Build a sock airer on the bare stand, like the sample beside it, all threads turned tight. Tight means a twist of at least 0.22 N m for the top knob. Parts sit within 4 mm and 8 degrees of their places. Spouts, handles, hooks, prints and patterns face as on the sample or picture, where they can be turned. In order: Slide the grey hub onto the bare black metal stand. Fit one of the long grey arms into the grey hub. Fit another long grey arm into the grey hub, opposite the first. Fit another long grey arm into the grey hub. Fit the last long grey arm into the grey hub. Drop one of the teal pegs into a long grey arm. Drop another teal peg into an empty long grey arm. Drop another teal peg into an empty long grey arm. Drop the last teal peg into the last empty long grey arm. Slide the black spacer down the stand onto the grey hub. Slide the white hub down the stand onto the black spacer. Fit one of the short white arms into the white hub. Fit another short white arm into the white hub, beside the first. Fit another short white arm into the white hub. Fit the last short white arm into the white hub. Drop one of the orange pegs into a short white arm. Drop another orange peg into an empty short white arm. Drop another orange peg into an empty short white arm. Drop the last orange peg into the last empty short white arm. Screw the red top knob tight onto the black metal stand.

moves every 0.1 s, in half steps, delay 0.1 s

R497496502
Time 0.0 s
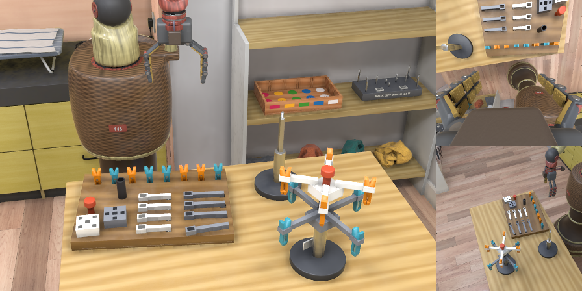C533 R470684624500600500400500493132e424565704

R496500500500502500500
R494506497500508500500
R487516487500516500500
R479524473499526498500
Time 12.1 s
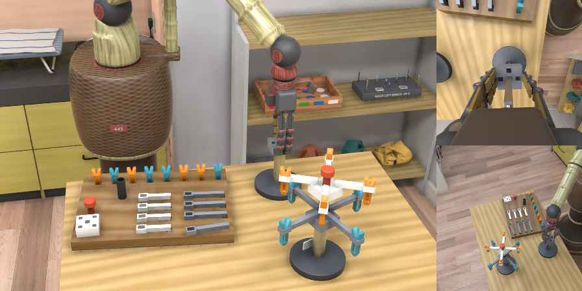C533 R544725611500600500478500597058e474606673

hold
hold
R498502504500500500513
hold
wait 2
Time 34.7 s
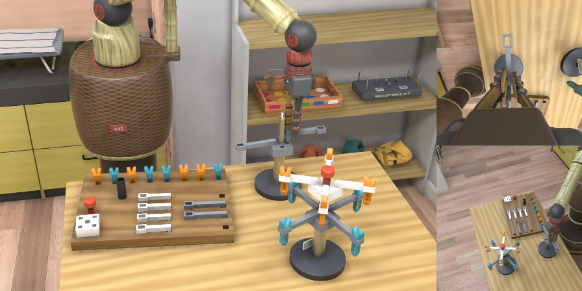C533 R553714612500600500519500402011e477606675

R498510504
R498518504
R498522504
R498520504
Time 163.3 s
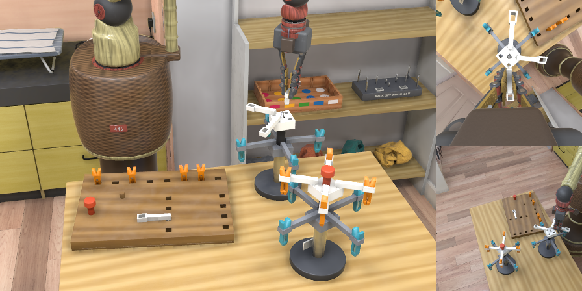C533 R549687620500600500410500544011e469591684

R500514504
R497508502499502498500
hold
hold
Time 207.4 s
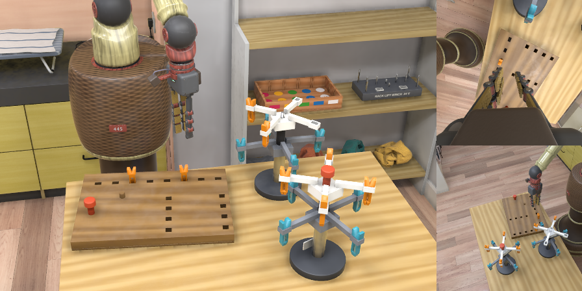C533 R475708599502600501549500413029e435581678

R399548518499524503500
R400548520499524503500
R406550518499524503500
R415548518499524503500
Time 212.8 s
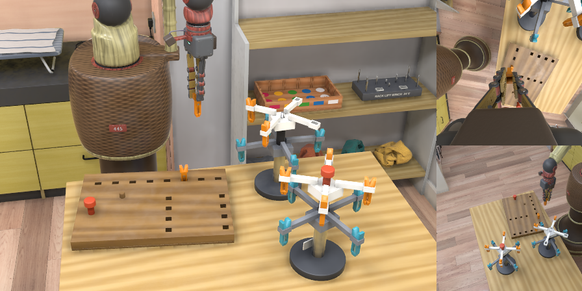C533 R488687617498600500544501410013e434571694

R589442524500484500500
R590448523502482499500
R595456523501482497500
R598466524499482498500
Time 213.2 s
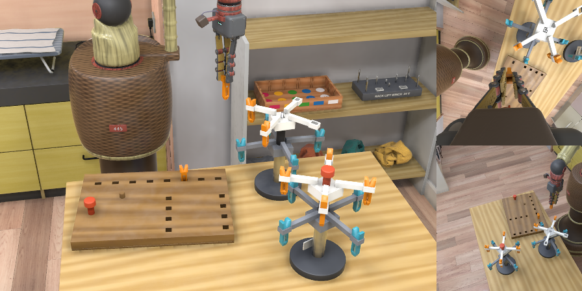C533 R508676622498600499555500416013e441572696

R599476525500482500500
R600488527500480500500
R601494526499480498500
R600502527499480498500
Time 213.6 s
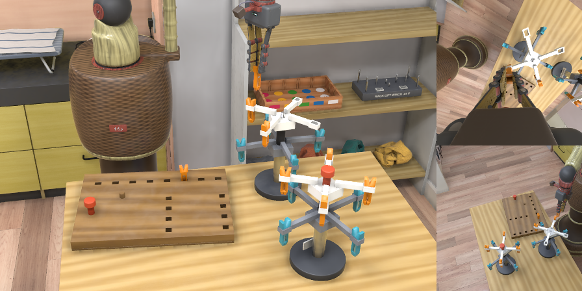C533 R530672628497600498566501425013e452576694

R596506525499480498500
R585512522499480498500
R572514520499482498500
R554514517501482497500
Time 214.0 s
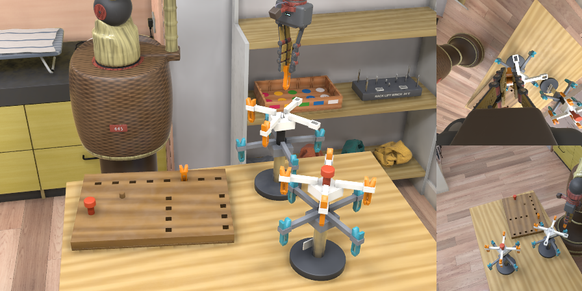C533 R550674633497600498577501436013e465583693

R538514513501482497500
R520514507499484498500
R509512504499490498500
R502508503
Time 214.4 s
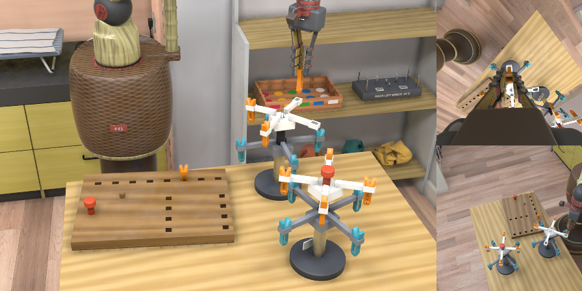C533 R558678634498600497584500445013e472588692

R498506504500498500500
hold
hold
hold
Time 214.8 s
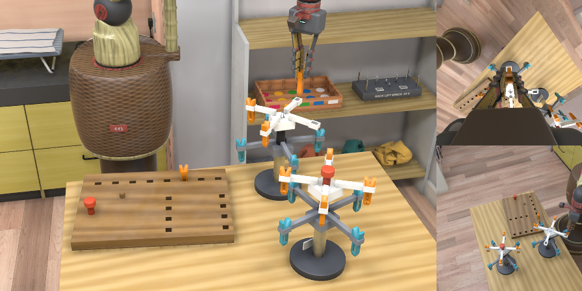C533 R559680635498600497585500447013e472589692

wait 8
R492500498
R488504495500498500500
R488506495
R491504496499498498500
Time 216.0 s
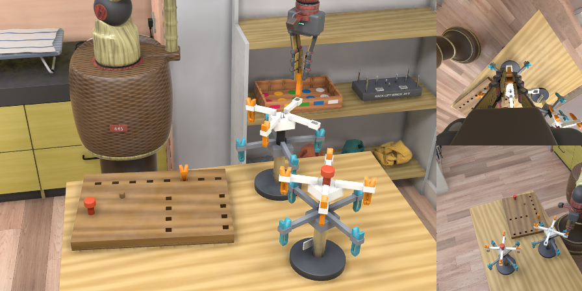C533 R557681634498600498585500447013e472589691

R495504499
R497506502
R497508502
R497510502
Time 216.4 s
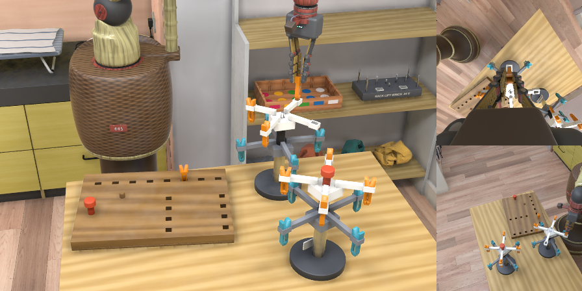C533 R557683633499600497585500448013e472589691

R497510502
R497508502
R497504502
hold
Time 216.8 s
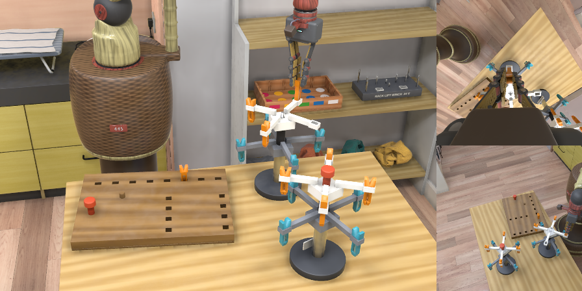C533 R557686633499600497585500448013e472589691

hold
hold
R497510502
R497526502
R497536502
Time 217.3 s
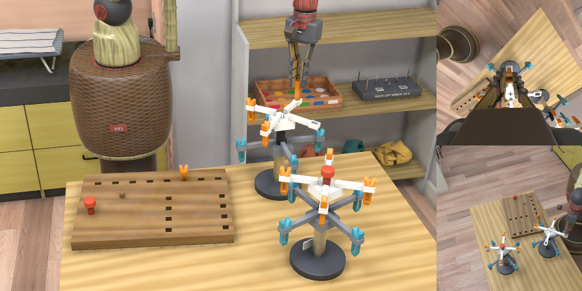C533 R557687633499600497585500448013e472590691

R497536502
R497528502
R497516502
R497504502
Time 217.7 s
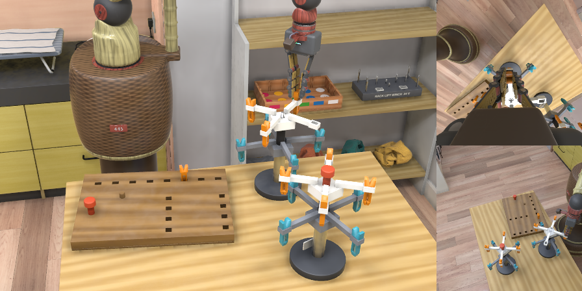C533 R557695633498600497585500448013e474592690

hold
R497496502
hold
R497496502500500500513
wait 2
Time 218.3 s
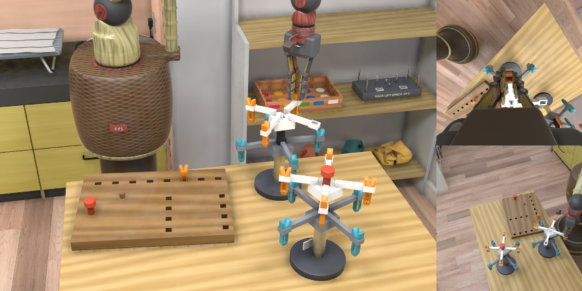C533 R557696633499600497585500448013e474592689

hold
hold
hold
hold
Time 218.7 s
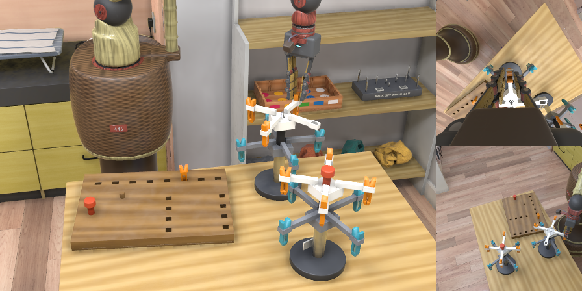C533 R556696633499600497585500448026e474592689

hold
R498484501
R498472501
R497462502
R495462503500502500500
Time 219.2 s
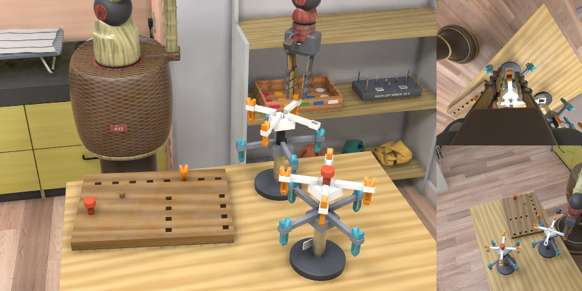C533 R557694632499600497585500448026e473592690

R484464500500506500500
R469472495502512499500
R445478486503520498500
R423482480505524497500
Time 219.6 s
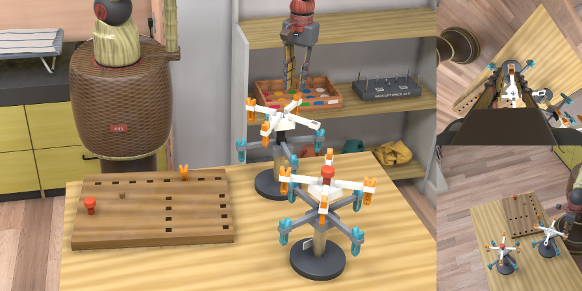C533 R554687632499600498583500444026e470588690

R407488476505526497500
R397494475505526497500
R397500475502524496500
R397508475502524496503
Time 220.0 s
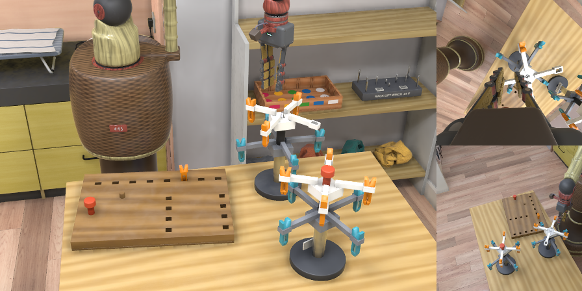C533 R535685626501600501571500429026e458581690

R399520474503526498500
R400530473503526498500
R403538474502524496500
R405544477502522496500
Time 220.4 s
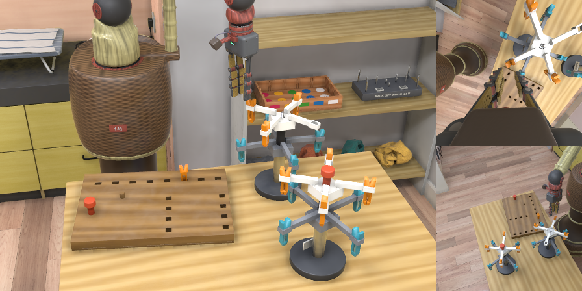C533 R514690620505600503556500417030e447577689

R408552478502522496500
R411558478501522497500
R413562479501522497500
R419564481501522497500
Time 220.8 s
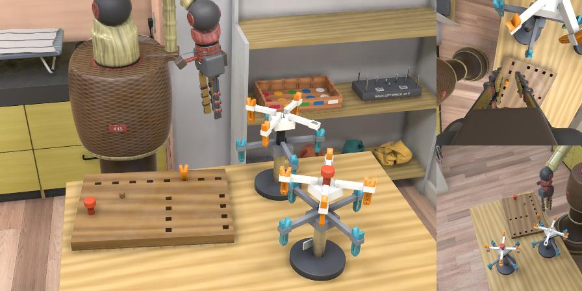C533 R494702614509600504541500409029e439577686

R426568481501522497500
R434574486501524497500
R449574488500524496500e493526457
R465568493500522496500e499528459
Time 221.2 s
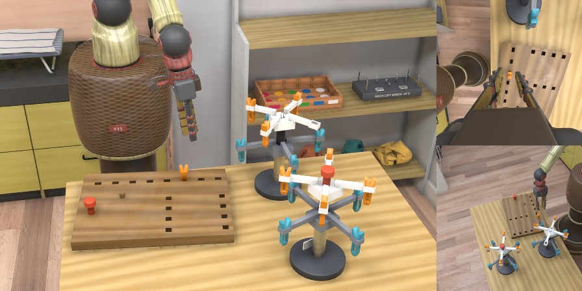C533 R479717609513599504525500403029e434582679

R480560498499516498500e504530463
R489556502499510498500e508532467
R497540502e508526474
R498528504e508522479
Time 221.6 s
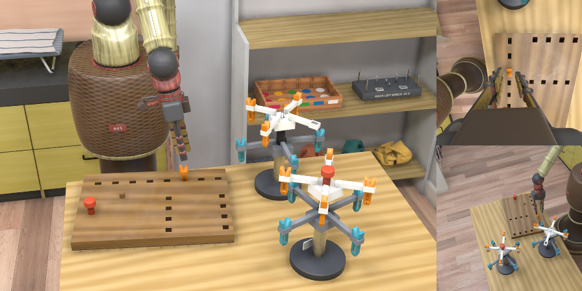C533 R474732608516599502513500401029e434587672

Re505514485
R497500502
hold
hold
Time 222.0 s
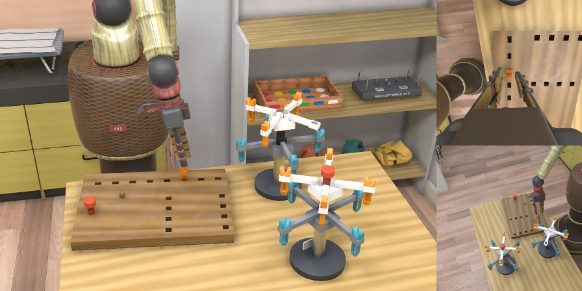C533 R474736608516599502513500401029e435589670

hold
hold
R501496502
hold
hold
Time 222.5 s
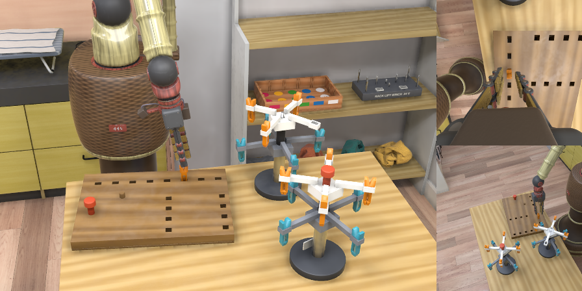C533 R474736608516599502513500401029e435589670

R498498501
hold
hold
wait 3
R497510502
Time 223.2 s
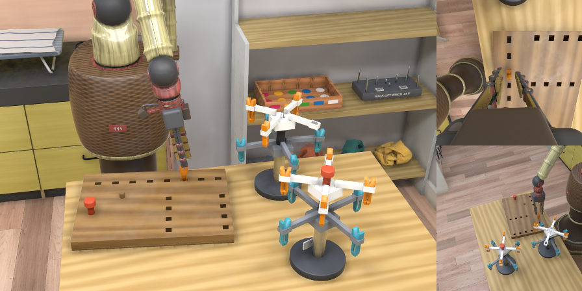C533 R474736608516599502513500401029e435589670

R497524502500500500480
R498530504
R498524501
R498514504
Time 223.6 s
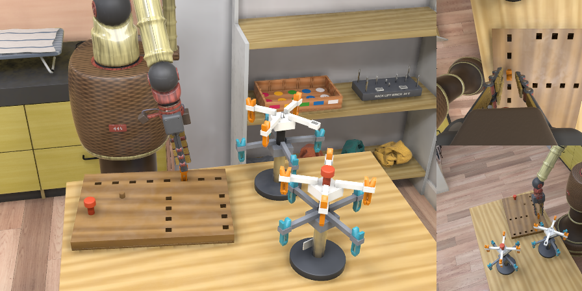C533 R474741608515599502513500401029e436592668

hold
hold
hold
hold
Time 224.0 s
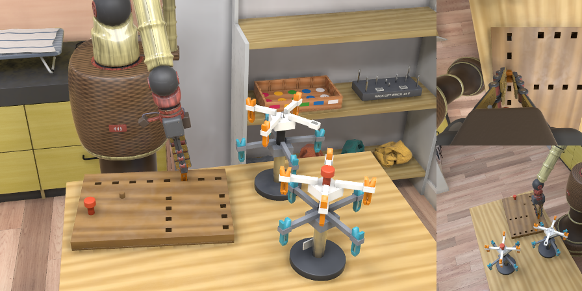C533 R474743608516599502513500401014e437593667

hold
R498484501
R498468501
R497450502
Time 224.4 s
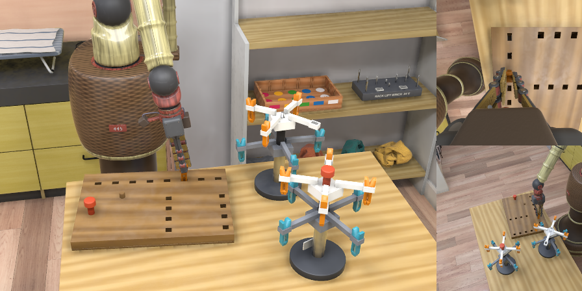C533 R474742608516599502513500401013e436592667

R498438501
R500424500
R503418501500502500500
R516412500500506500500
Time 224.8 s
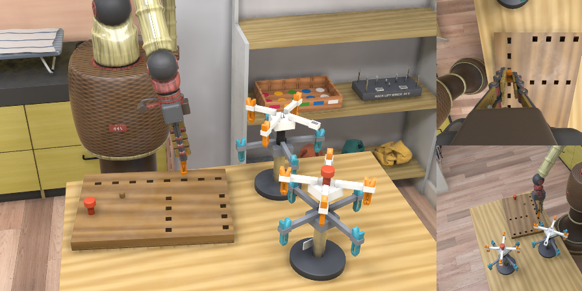C533 R474730608516599502512500401013e434586673

R533410497501510502500
R551412493501514502500
R567418491500514500500
R576422490500514500500
